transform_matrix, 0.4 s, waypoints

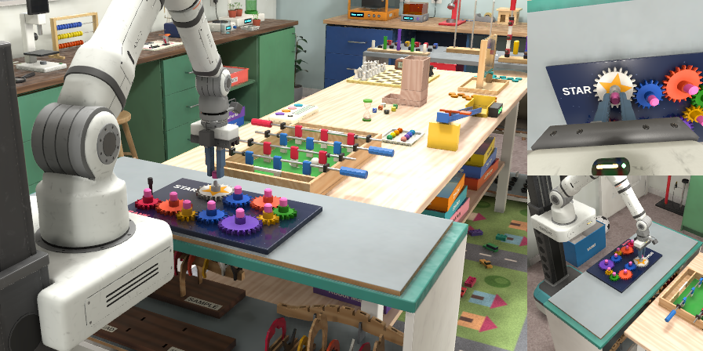R 607 99 87, 0 0 -100, 0 -100 0, 17. Base. Camera -703 -770 637, 82 46 -34, 49 -87 0
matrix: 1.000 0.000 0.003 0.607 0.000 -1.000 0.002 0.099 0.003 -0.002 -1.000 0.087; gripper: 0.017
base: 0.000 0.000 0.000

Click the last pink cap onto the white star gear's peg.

matrix: 1.000 0.000 0.003 0.606 0.000 -1.000 0.002 0.099 0.003 -0.002 -1.000 0.082; gripper: 0.000
